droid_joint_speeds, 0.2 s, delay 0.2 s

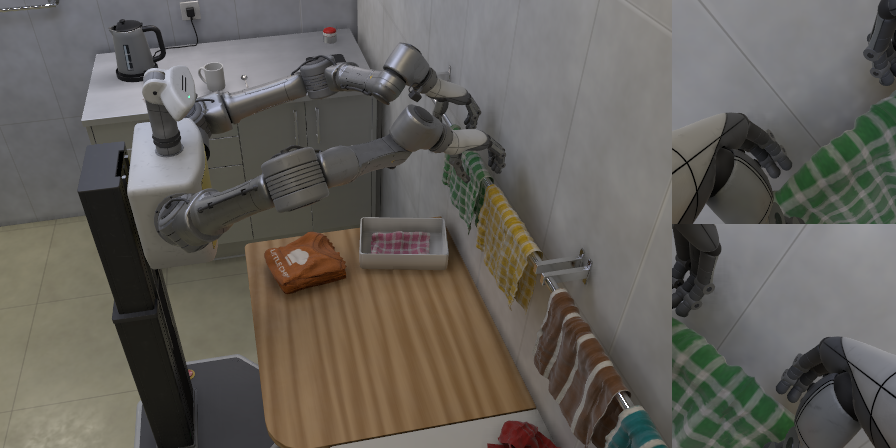R joints 129 66 -122 105 62 -39 80, 767 -215 518, 35 0 -94, 93 8 35, 52, tips 13 17 134, 25 85 135, 6 84 135, -11 86 132. L joints 99 28 -58 78 56 -88 61, 771 -33 519, 15 0 -99, -99 9 -15, 51, tips 13 -17 134, 25 -84 135, 6 -85 135, -11 -85 132. Torso joints 764. Base. Camera 240 -1406 1400, 12 76 -63, 98 -18 -3

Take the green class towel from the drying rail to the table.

[-0.04, 0.00, 0.01, 0.00, -0.05, 0.01, 0.03, 0.50, 0.000, 0.000, 0.000, 0.000, 0.000, 0.000, 0.000, 0.000, 0.000, 0.000, 0.000, 0.000, -0.02, -0.01, -0.01, 0.01, -0.02, 0.01, 0.01, 0.51, 0.000, 0.000, 0.000, 0.000, 0.000, 0.000, 0.000, 0.000, 0.000, 0.000, 0.000, 0.000, 0.000, 0.000, 0.000, 0.00]
